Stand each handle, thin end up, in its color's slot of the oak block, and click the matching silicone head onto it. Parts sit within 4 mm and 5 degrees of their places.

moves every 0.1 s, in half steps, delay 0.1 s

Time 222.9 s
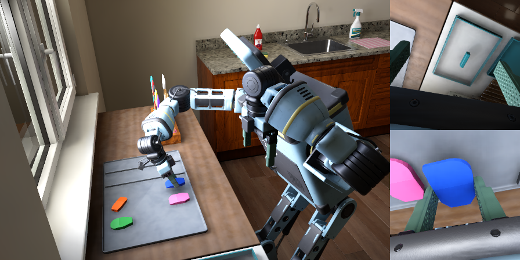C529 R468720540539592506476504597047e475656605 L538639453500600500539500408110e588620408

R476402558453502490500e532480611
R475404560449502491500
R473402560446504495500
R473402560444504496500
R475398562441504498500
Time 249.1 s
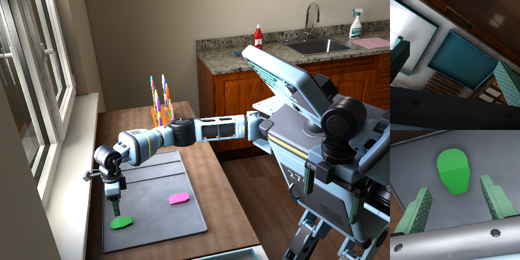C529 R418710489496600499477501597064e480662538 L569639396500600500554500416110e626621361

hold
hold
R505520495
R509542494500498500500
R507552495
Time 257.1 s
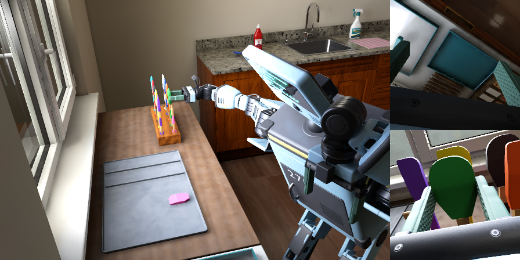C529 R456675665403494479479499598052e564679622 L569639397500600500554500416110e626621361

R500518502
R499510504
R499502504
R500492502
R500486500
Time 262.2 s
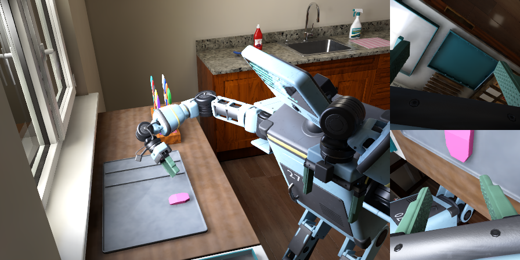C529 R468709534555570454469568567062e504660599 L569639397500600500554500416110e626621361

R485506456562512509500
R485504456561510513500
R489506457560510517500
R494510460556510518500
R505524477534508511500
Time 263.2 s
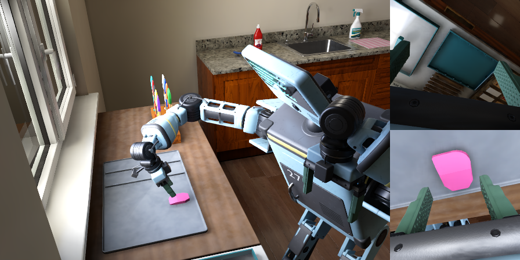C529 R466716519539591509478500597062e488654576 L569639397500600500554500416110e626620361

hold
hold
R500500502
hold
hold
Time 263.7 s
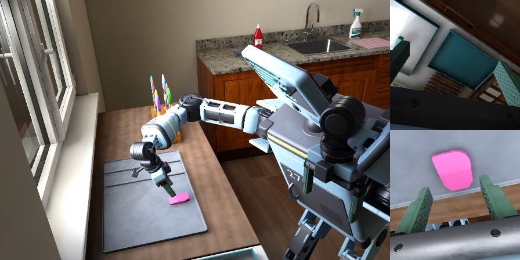C529 R466716519539591509477501597062e489654576 L569639397500600500554500416110e626620361

hold
R508510502
R516520503
R519524506500498502500e506498511
R517524506e506502511
R516526503e504508509
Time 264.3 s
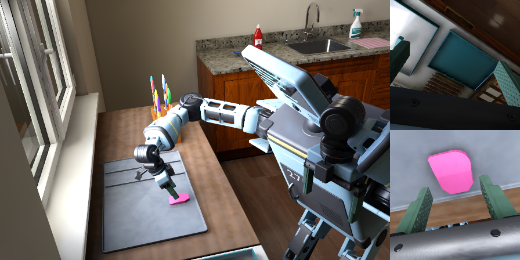C529 R469720520538592509477501597062e489654578 L569639397500600500554500416110e626621361

R516530503e501512504
R512526502e502504502
R510524502e500506500
R506516499
R506512501
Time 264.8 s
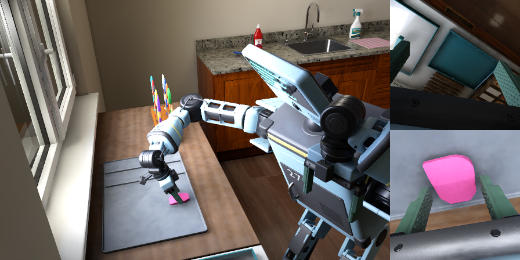C529 R472727521539592509477501597062e490656579 L569639397500600500554500416110e626620361

hold
R500502500
hold
hold
R500500500500500500460
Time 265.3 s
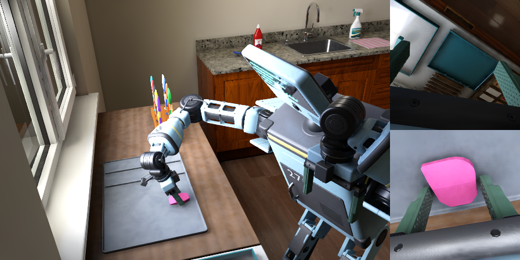C529 R473728521539592509477501597062e490657579 L569639397500600500554500416110e626620361

R500500500500500500460
R500500500500500500460
R500500500500500500490
R500494500500500500490
R500470500500500500490
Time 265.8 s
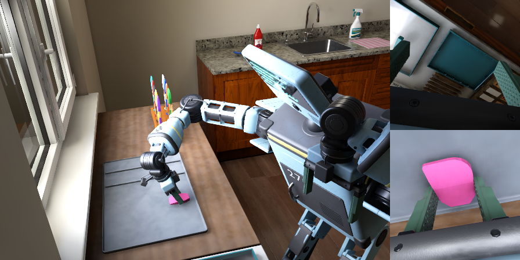C529 R473728521539592509477501597047e490657579 L569639397500600500554500416110e626620361

R498448508496500501490
R491452541473500501500
R484468576451500502500
R478476594439504508500
R475474591436504511500
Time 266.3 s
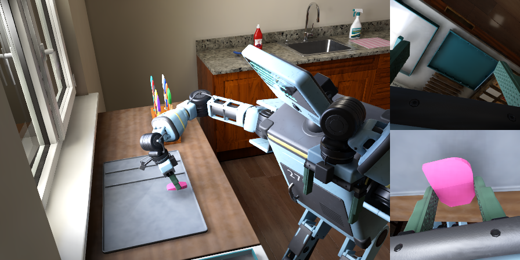C529 R470718532537592485477525594047e499657593 L569639397500600500554500416110e626620361

R474464586439506518500
R473456582442508523500e593526562
R472446584443510529500e591530552
R470438586446514534500e584536540
R471432590453518539500e579538531
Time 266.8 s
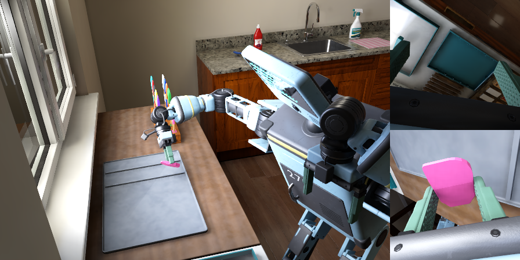C529 R462706556516574435472566569047e525664614 L569639397500600500554500416110e626621361

R473428590460520543500e571536523
R476424595468524546500e568540516
R479426598478526546500
R484426605488530549500
R490430606496530546500e550528504
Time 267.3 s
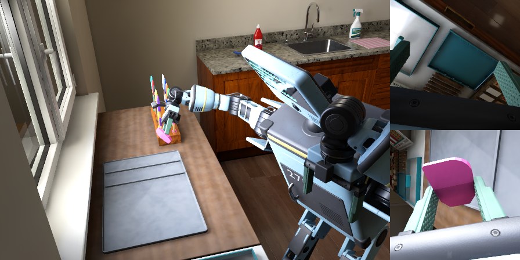C529 R456686582473549417455570556047e544675620 L569639397500600500554500416110e626620361

R495434611505532544500e547526502
R500440615516534542500e543520501
R508448618525536538500e547510502
R513454623530538533500e547504502
R518462626537538528500e540498502
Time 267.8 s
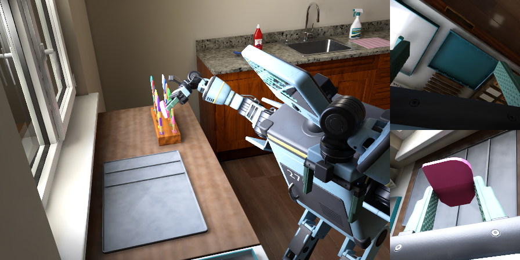C529 R456670614432539438453542578047e557680621 L569639397500600500554500416110e626620361

R525470626542536523500e541498500
R527480624543536517500
R524490611542532513500
R506512567529520508500
R487534522512510502500
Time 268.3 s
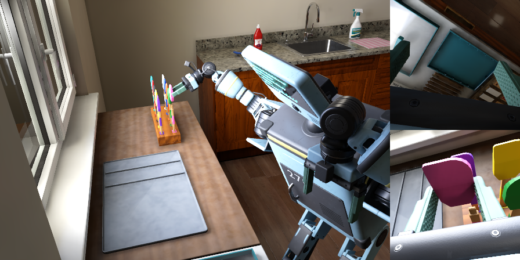C529 R462664646411540478477502597047e568679622 L569639397500600500554500416110e626621361

R484528501
hold
hold
hold
hold
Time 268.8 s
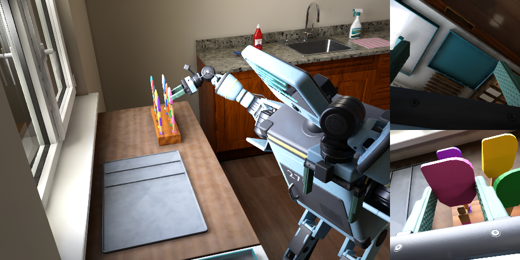C529 R460668647410540481479500598050e568680621 L569639397500600500554500416110e626621361

hold
R498500498
hold
R500500498
hold
hold
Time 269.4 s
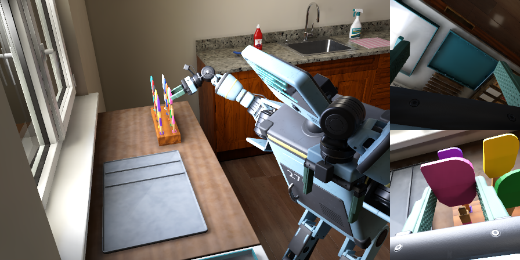C529 R460668647410540481479500598051e568680621 L569639397500600500554500416110e626621361

R502504500
R504506501500498502500
R504510501
R502516500500500500500
R502522500
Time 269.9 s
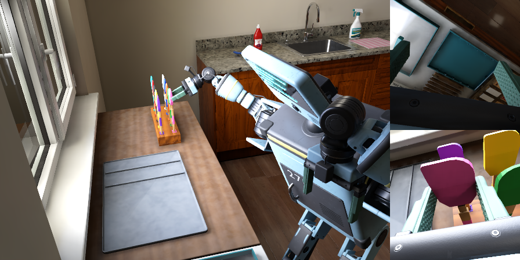C529 R460670647410540480478500598051e569681621 L569639397500600500554500416110e626621361

R500522500
R500514500e499514496
R500508500
hold
hold
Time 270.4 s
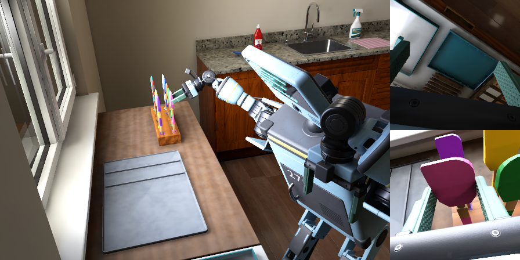C529 R461673647410539481479500598051e570684620 L569639397500600500554500416110e626621361

R500516500
R500524500
R500526502
R500530502
R500530502
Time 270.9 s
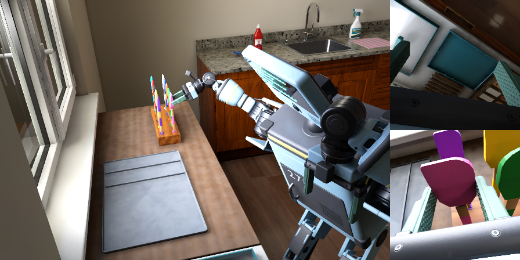C529 R461675646409537481479499598051e570686620 L569639397500600500554500416110e626621361

R500526502
R500522502
hold
R497514504
R498504502
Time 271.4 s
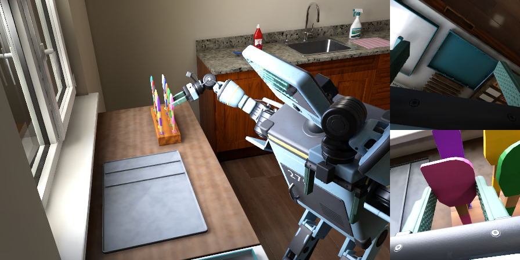C529 R461677646409537481479499598051e571687619 L569639397500600500554500416110e626621361

R498496502
R498488502
hold
R500494498
hold
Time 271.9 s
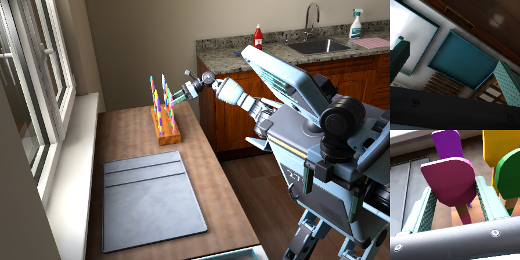C529 R461675647410540481479500598051e570684620 L569639397500600500554500416110e626621361

hold
R500508500
R500516500
R500512500
hold
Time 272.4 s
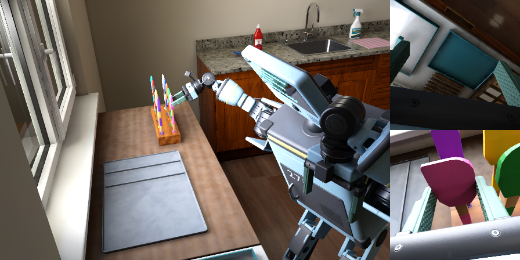C529 R460677647410539481479500598051e570685620 L569639397500600500554500416110e626621361

hold
R500506500500500498511
hold
hold
hold
R502498500
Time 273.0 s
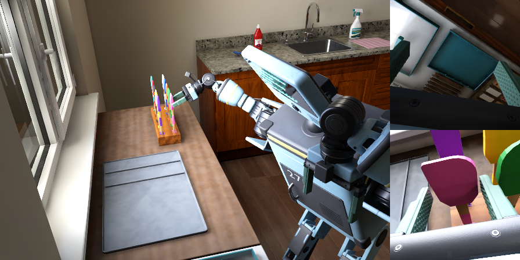C529 R460677647410540481479499598062e571685620 L569639397500600500554500416110e626621361

R514492503
R529486506e511504498
R545478509
R557470512
R567456514
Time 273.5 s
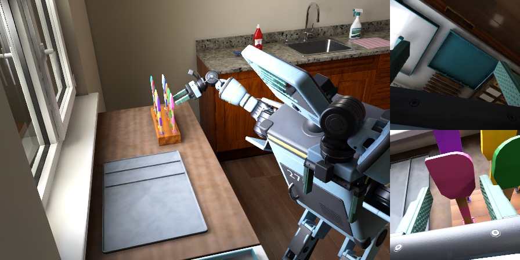C529 R466674648410540481479500598062e574685619 L569639397500600500554500416110e626620361

R570442515
R565434514
R553436511e514476503
R535448507e497488504
R520464504e487498503
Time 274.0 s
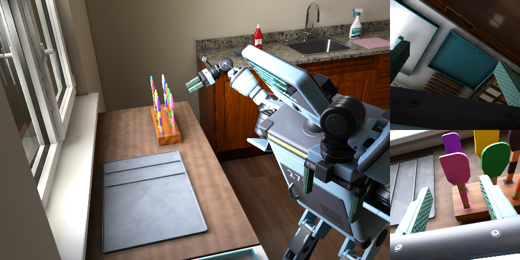C529 R484659652410540481479499598062e582679620 L569639397500600500554500416110e626620361

R508484502e489502502
R502494500
R500500500
hold
hold
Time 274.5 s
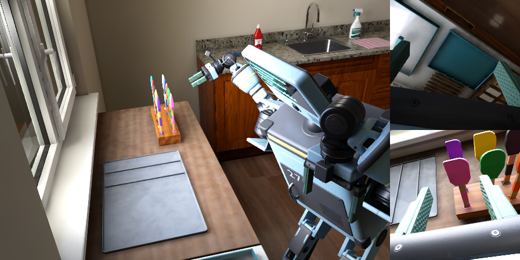C529 R487655652410540481479499598062e580679620 L569639397500600500554500416110e626620361

R500500500
hold
hold
hold
hold
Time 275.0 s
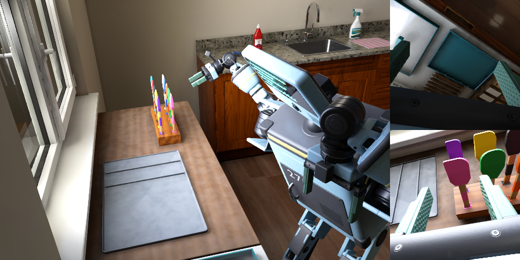C529 R487655652410540481479500598062e580679620 L569639397500600500554500416110e626620361

done
